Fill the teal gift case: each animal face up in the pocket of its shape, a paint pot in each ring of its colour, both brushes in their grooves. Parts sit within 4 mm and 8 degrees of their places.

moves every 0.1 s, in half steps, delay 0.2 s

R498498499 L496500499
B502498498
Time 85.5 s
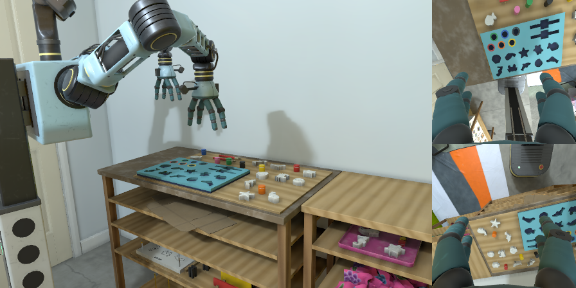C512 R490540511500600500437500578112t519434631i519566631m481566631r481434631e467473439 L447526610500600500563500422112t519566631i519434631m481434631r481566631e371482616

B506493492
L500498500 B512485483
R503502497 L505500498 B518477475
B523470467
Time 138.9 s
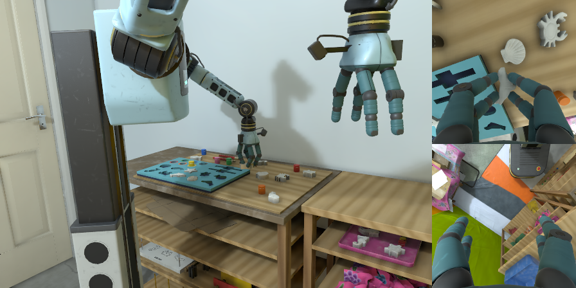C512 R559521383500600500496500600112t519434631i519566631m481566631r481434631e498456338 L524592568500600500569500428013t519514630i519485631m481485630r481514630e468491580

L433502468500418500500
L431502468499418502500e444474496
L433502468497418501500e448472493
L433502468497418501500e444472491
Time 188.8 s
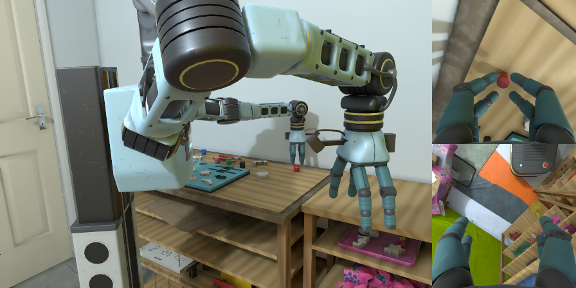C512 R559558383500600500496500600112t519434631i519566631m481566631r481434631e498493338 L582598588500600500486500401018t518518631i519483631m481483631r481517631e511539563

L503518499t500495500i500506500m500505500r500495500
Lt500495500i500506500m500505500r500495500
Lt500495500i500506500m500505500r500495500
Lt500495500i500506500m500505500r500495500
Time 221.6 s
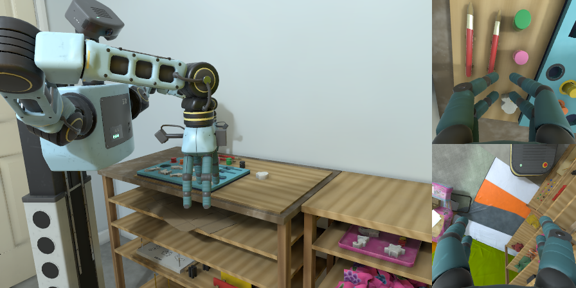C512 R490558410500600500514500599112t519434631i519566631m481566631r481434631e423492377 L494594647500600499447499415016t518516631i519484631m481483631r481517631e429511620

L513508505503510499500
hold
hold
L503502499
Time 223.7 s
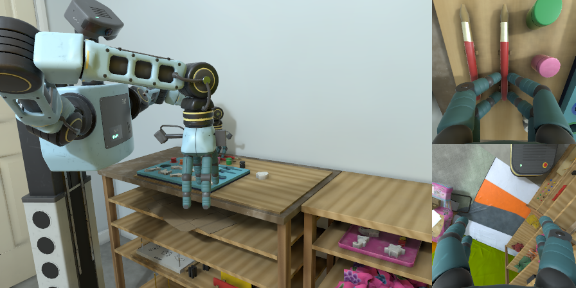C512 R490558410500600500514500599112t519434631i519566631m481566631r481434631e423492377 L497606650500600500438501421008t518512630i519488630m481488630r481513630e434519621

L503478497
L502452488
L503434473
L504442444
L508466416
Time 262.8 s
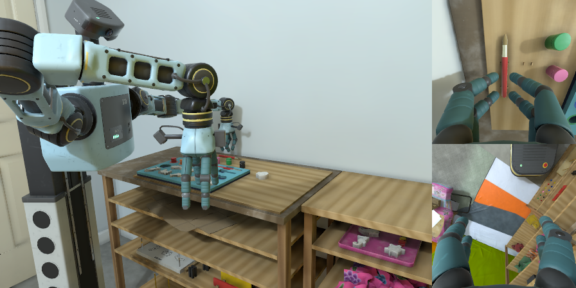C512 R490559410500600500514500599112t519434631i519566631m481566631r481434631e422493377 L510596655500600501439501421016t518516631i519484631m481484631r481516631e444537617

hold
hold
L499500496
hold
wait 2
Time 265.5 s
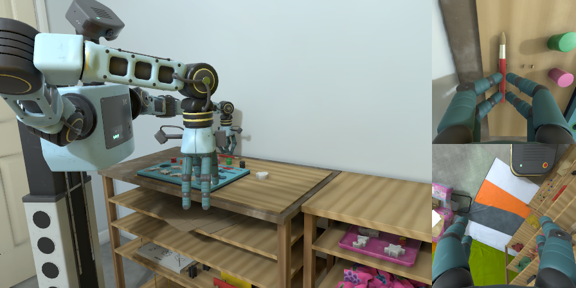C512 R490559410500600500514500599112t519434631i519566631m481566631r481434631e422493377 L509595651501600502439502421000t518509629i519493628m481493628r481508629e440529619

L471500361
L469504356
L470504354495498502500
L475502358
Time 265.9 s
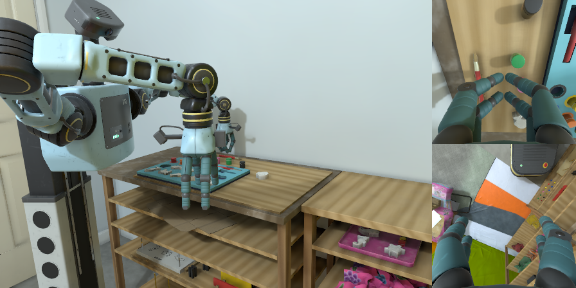C512 R490559410500600500514500599112t519434631i519566631m481566631r481434631e422492377 L505594627501600503438502422005t518511631i519489631m481489631r481510630e437506618

L484502399
L494502449
hold
hold
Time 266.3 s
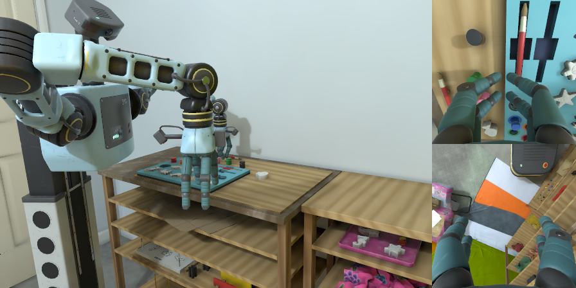C512 R490559410500600500514500599112t519434631i519566631m481566631r481434631e423492377 L501593609500600501438501421007t518511631i519489631m481489631r481511631e437502616

L504502506500500500500t500502500i500498500m500498500r500502501
L507500515t500505500i500495500m500495500r500505501
L514496545r500505500
L519496574
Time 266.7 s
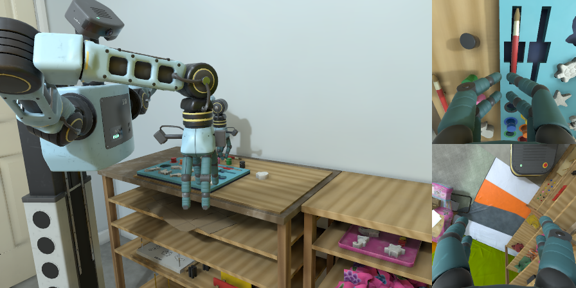C512 R490559410500600500514500599112t519434631i519566631m481566631r481434631e422492377 L501593609500600501438501421008t518512631i519488631m481488631r481512631e437502616

L525498606
L530502622
L533504632
L534506630503502499500
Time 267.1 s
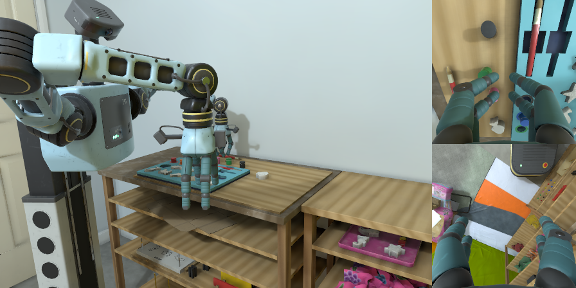C512 R490559410500600500514500599112t519434631i519566631m481566631r481434631e422492377 L505592628500600500438500421016t518516631i519484631m481484631r481516631e437507618

Re497492503 L528512622e516648508
L519522604e530664491
L511526567501498503500
L509522530
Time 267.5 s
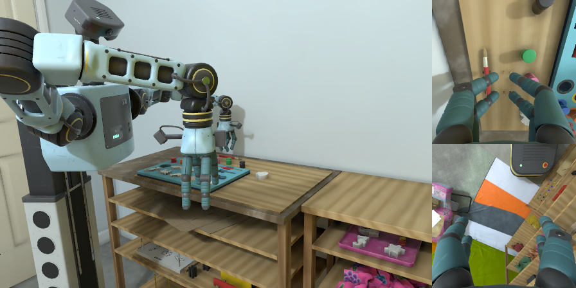C512 R490559410500600500514500599112t519434631i519566631m481566631r481434631e422493377 L510593648501600500437501422016t518516631i519484631m481484631r481516631e440530619

hold
R502504494 L504504499
hold
hold
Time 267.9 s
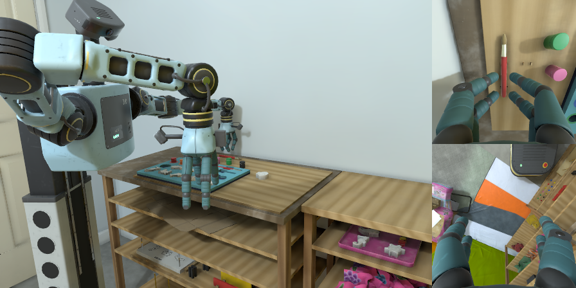C512 R490559410500600500514500599112t519434631i519566631m481566631r481434631e422493377 L510596655500600500438500422016t518516631i519484631m481484631r481516631e445538617

hold
L501514498
L499528497
L499540496500498500500
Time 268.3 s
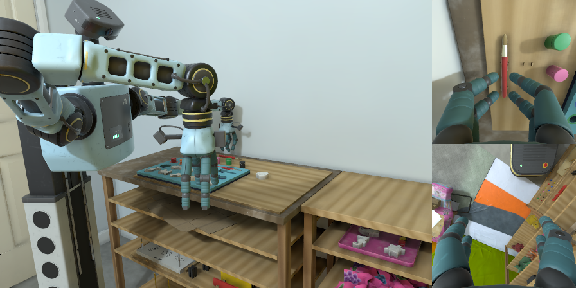C512 R490559410500600500514500599112t519434631i519566631m481566631r481434631e422492377 L511597655500600501438500422016t518516631i519484631m481484631r481516631e445538617

L501544496
L501538496
L501528496t500495500i500505500m500505500r500496500
L501516496
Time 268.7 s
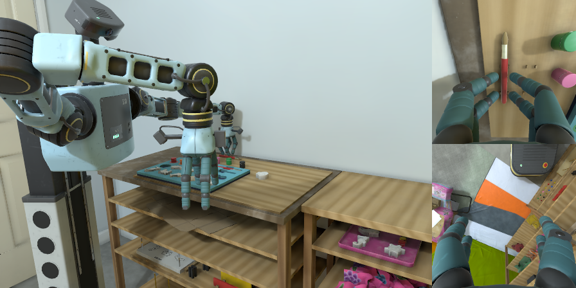C512 R490559410500600500514500599112t519434631i519566631m481566631r481434631e422493377 L511603655500600500438500421016t518516631i519484631m481484631r481516631e446541616

Lt500499500i500501500m500502500r500499500
L501508496t500495498i500506498m500506498r500494498
Lt500494497i500508496m500509496r500492497
Li500508497
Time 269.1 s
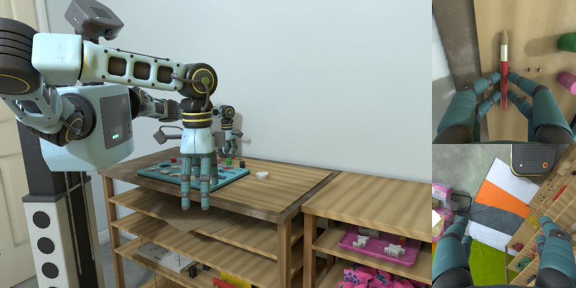C512 R489559410500600500514500599112t519434631i519566631m481566631r481434631e422492377 L510605655500600500439500421011t518513631i519486631m481487631r481514631e446542615

L503506499m500507497
Li500506498
L503502499
L503494499
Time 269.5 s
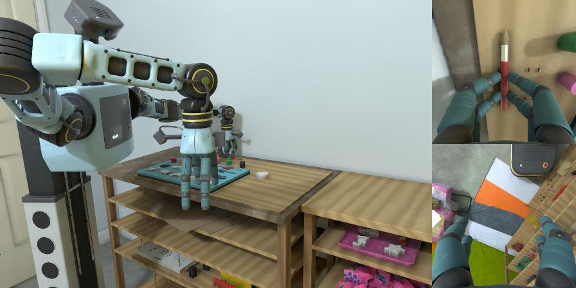C512 R490559410500600500514500599112t519434631i519566631m481566631r481434631e422492377 L510606655500600500438500421008t518513630i519488630m481488630r481512630e446542615

L501478496
L498452487
L495432473
L490438442501502498500
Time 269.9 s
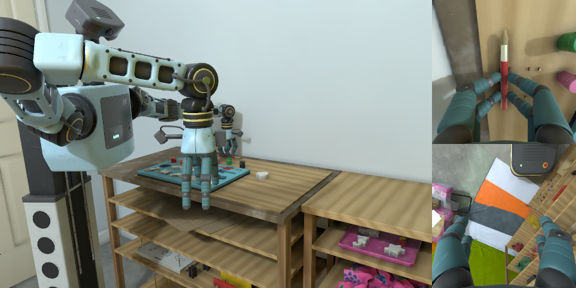C512 R490559410500600500514500599112t519434631i519566631m481566631r481434631e422492377 L511602655500600501439500421008t518512630i519488630m481488630r481512630e445539617

Re497492503 L488462405e470338513
L483486370e482340496
L473498357495498502500e484382486
L469502356495496502500
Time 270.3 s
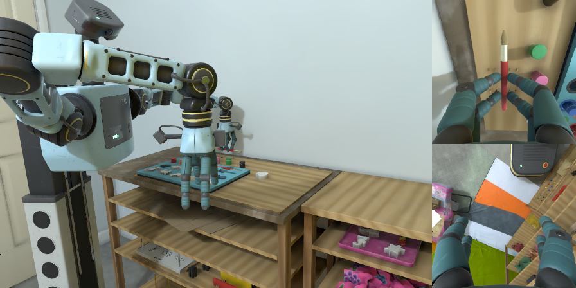C512 R490559410500600500514500599112t519434631i519566631m481566631r481434631e422492377 L508593637501600503437503422008t518512630i519488630m481488630r481512630e439515619

L470504354
L471504355
L474504354
L477508363
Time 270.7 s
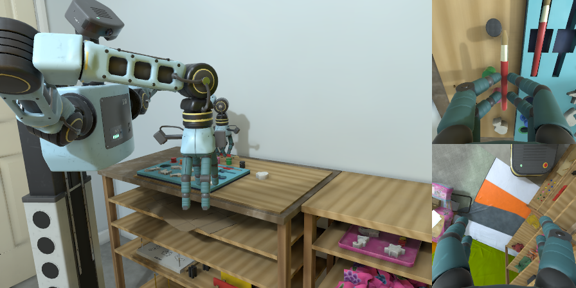C512 R490559410500600500514500599112t519434631i519566631m481566631r481434631e422492377 L503594614500600502438502421008t518512630i519488630m481488630r481512630e437502616

L482512380
L487524413
L495532446
L501532473
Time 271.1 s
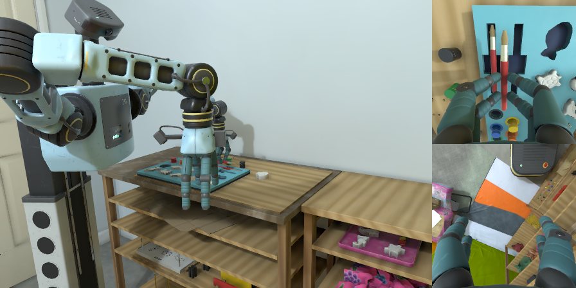C512 R490559410500600500514500599112t519434631i519566631m481566631r481434631e422492377 L499596592500600501439501421008t518512630i519488630m481488630r481512630e440502616

L505524487
L504514493e499492497
hold
hold
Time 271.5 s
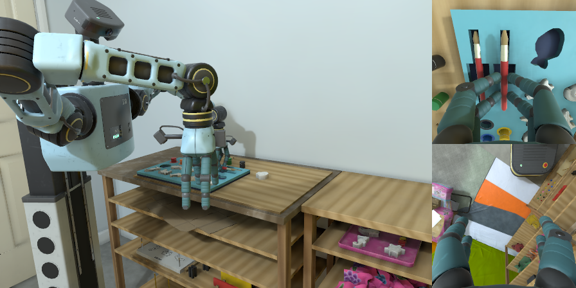C512 R490559410500600500514500599112t519434631i519566631m481566631r481434631e422492377 L499600590500600500439500421008t518512630i519488630m481488630r481512630e441506616

hold
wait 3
L506504496
hold
L506504496
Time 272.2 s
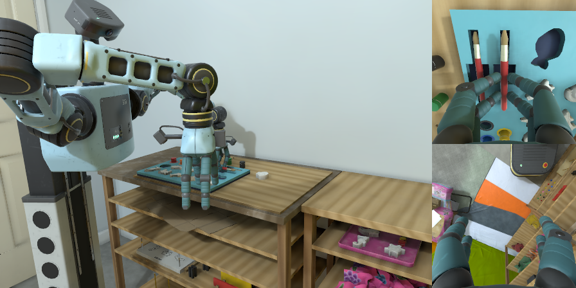C512 R490559410500600500514500599112t519434631i519566631m481566631r481434631e422493377 L499600590500600500439500421008t518512630i519488630m481488630r481512630e442505616

hold
hold
L504506495
L504510495500502500500
L504512495
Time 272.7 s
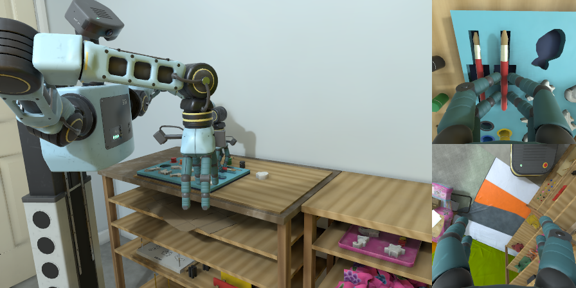C512 R490559410500600500514500599112t519434631i519566631m481566631r481434631e422493377 L499600590500600500439500421008t518512630i519488630m481488630r481512630e442505616

L506512496t500496499i500505498m500505498r500494498
Lt500499500i500502500m500502500r500498500
Lt500501500i500499500m500499500r500501500
Lt500503500i500497500m500497500r500503500
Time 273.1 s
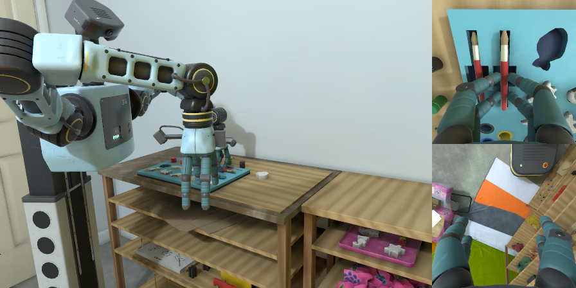C512 R490559410500600500514500599112t519434631i519566631m481566631r481434631e422493377 L499601590500600500438500422009t518513631i519488631m481488631r481513631e442506616

hold
hold
L504504495
hold
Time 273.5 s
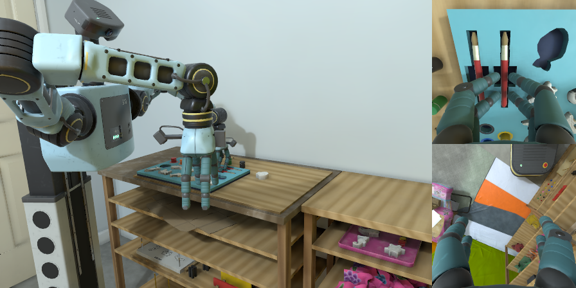C512 R490559410500600500514500599112t519434631i519566631m481566631r481434631e422493377 L499601590500600500438500422013t518515631i519485631m481485631r481515630e442506616

Lt500499500
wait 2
L504494495
L508482496500498500500t500501500i500499500m500499500r500501500
L518464504500492500500t500502500i500498500m500498500
L531454515500484500500r500502500
L554464533501472503500t500502500m500498500
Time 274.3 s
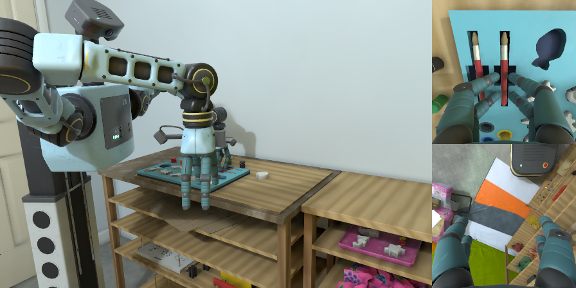C512 R490559410500600500514500599112t519434631i519566631m481566631r481434631e422493377 L500598590501600500439500420015t518515631i519484631m481485631r481516630e441504616

L578482550501460503500i500499500e520528503
L592500563500450500500e539532497
L597508569500446500500
L589512562503452499500
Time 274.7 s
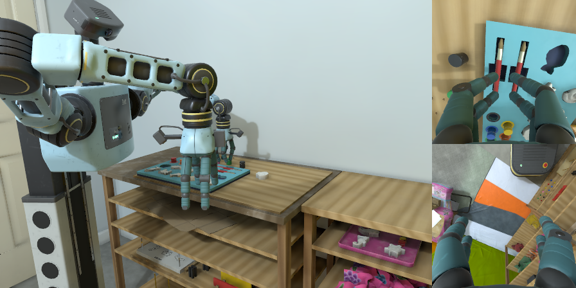C512 R489559410500600500514500599112t519434631i519566631m481566631r481434631e422492377 L509592598499600500455500411018t518517631i519483631m481483631r481517631e446507615

L574514549503460499500
L549512530501474498500
L528510516501486498500
hold
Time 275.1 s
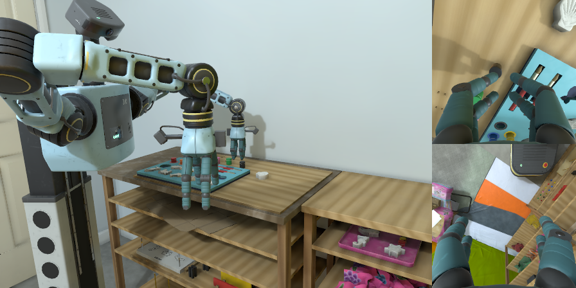C512 R490559410500600500514500599112t519434631i519566631m481566631r481434631e422492377 L524595609499600500484499401018t518517631i519483631m481483631r481517631e457507610

hold
hold
hold
hold
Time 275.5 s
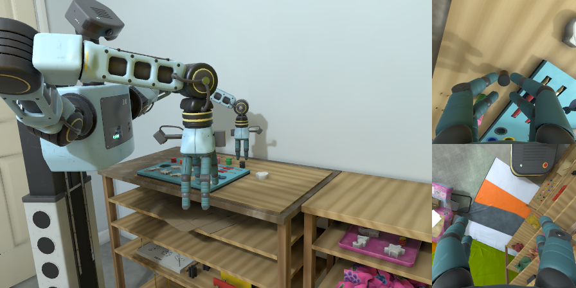C512 R490559410500600500514500599112t519434631i519566631m481566631r481434631e422492377 L525595610499600500486500401018t518517631i519483631m481483631r481517631e458507609

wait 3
L500514500
L500524500
L501534498
L503536497t500496500i500504500m500504500r500496500
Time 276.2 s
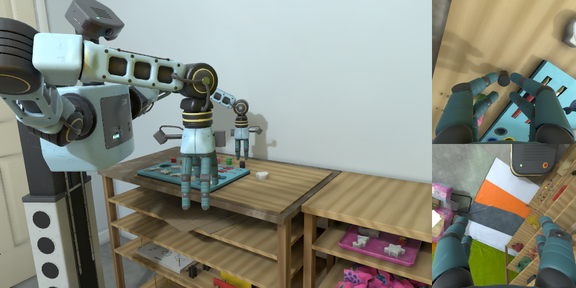C512 R490559410500600500514500599112t519434631i519566631m481566631r481434631e422492377 L525596610499600500486500401018t518517631i519483631m481483631r481517631e459508609

L503530497
L503518499t500496500
Lt500496500i500504500m500504500r500496500
Lt500496500i500504500m500504500
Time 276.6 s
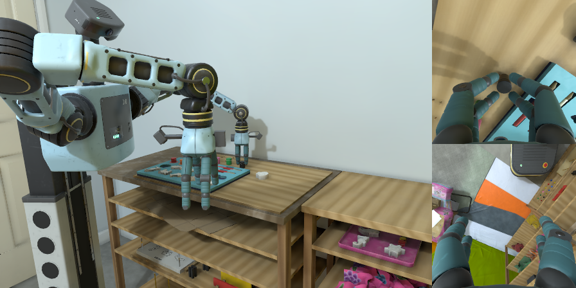C512 R490559410500600500514500599112t519434631i519566631m481566631r481434631e422492377 L525602610499600500486500401011t518514631i519486631m481486631r481514631e461509609

Lt500496500i500504500r500496500
Lt500496500i500504500m500504500r500496500
Lt500496500i500504500m500504500
Lt500496500i500504500m500504500r500496500
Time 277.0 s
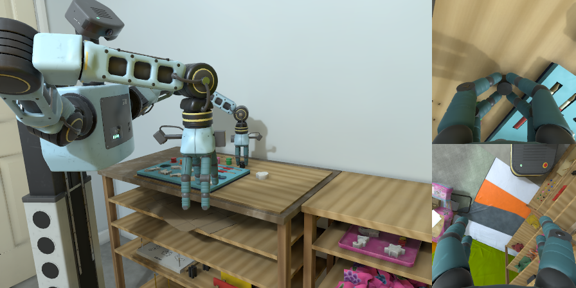C512 R490559410500600500514500599112t519434631i519566631m481566631r481434631e422492377 L525602610499600500486500401004t518510631i519490631m481489631r481511631e460509609

Lt500496500i500504500m500504500
L501490496i500504500m500504500r500496500
L501476498t500498499i500503499m500502499r500498499
L492454499500496500500t500494497i500509496m500508497r500493497
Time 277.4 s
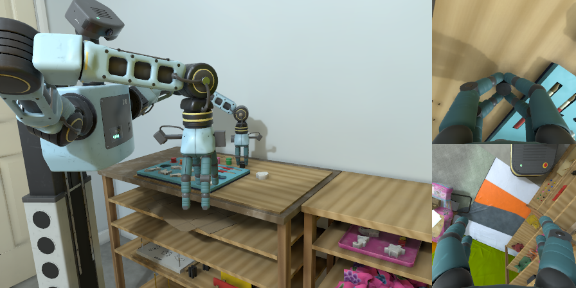C512 R490559410500600500514500599112t519434631i519566631m481566631r481434631e422492377 L525602610500600500486500401000t518506631i519492632m481493631r481508631e460509609

L478438503500488500500t500491496i500513494m500513494r500488495
L450446510502472501500t500490496i500514493m500514494r500487494
L424470512502460501500e405498542
L402492513499450502500m500512494e406472527
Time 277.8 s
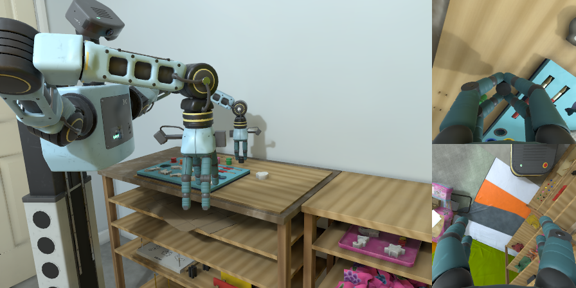C512 R490559410500600500514500599112t519434631i519566631m481566631r481434631e422492377 L522593611500600500491500400000t518505631i519494631m481494631r481506631e452507613

L389502515499444502500e414436504
L381502520499438502500
L378504522499436502500
L387506522499440502500
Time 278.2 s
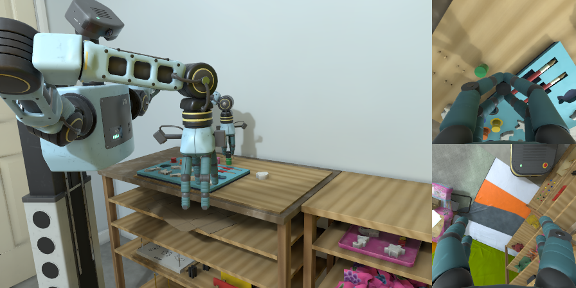C512 R490559410500600500514500599112t519434631i519566631m481566631r481434631e422493377 L502590614501600500527500404000t518505631i519493631m481495631r481506631e436497614

L401512519499448504500
L430522512501464504500
L459532507501478503500
L485530501
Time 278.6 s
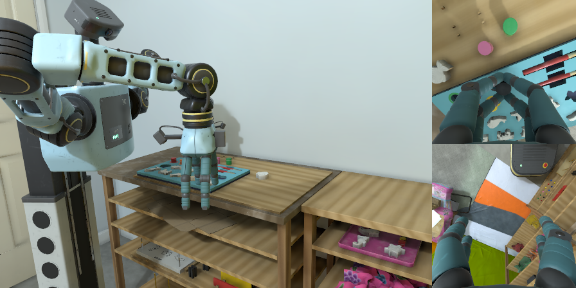C512 R489559410500600500514500599112t519434631i519566631m481566631r481434631e422492377 L483592618501600500556499417000t518505631i519493631m481495631r481506631e427486610

L496522499
hold
hold
hold
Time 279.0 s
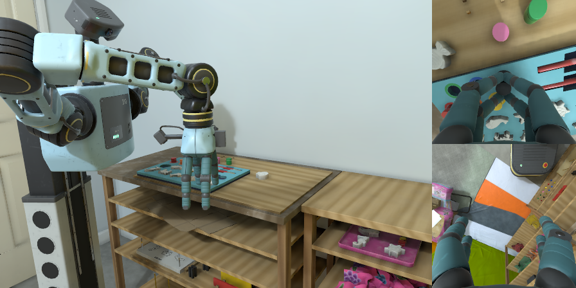C512 R490559410500600500514500599112t519434631i519566631m481566631r481434631e422492377 L481596619500600500560500420000t518505631i519493631m481495631r481506631e428487610

hold
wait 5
L504504495500498500500
L502508494
L502514494
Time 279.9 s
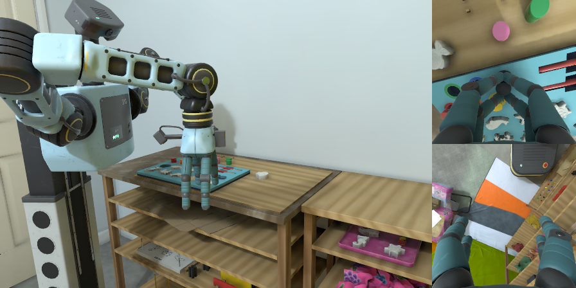C512 R490559410500600500514500599112t519434631i519566631m481566631r481434631e422492377 L480596618500600500560500420000t518505631i519493631m481495631r481506631e428487610

L502518494
L503518497
L503516497t500492496
Lt500496497i500509495m500507496r500493496
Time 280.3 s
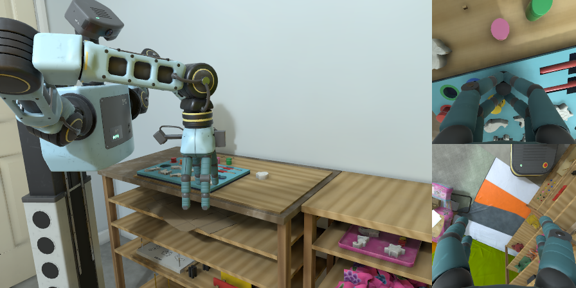C512 R490559410500600500514500599112t519434631i519566631m481566631r481434631e422492377 L481599618500600500560500420000t518505631i519493631m481495631r481506631e429488611

Lt500504499i500499498m500497499r500502499
Lt500510500i500492500m500491500r500509500
Lt500510501i500491501m500490501r500509501
Lt500507501i500492501
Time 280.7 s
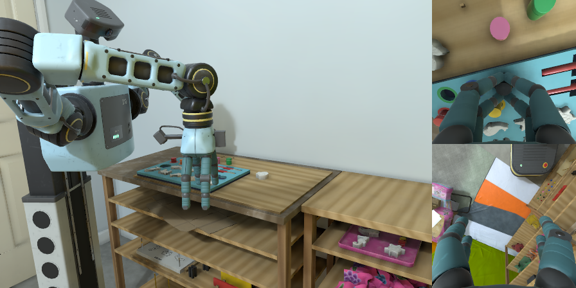C512 R490559410500600500514500599112t519434631i519566631m481566631r481434631e422492377 L481600618500600500560500420004t519511630i519490630m481490630r481510630e430489611

hold
Lm500498500
hold
hold
L503494497
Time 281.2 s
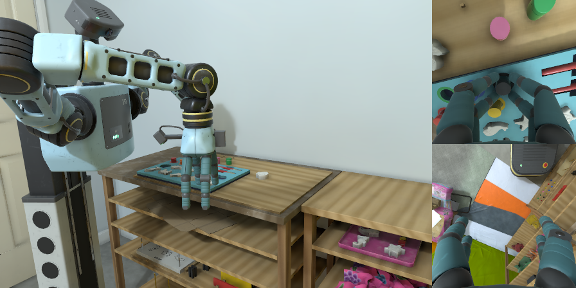C512 R490559410500600500514500599112t519434631i519566631m481566631r481434631e422492377 L481600618500600500560500420015t519515631i519484631m481484631r481515631e430489611

L505482498t500502500i500498500m500498500r500502500
L516468501
L534460505
L563468513
L586484519
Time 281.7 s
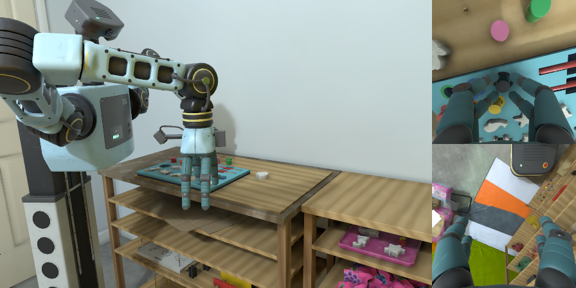C512 R490559410500600500514500599112t519434631i519566631m481566631r481434631e422492377 L483595619500600500560500420018t519517631i519483631m481483631r481517631e429488611

L602498522
L609506522
L597512519
L579516516e538578517
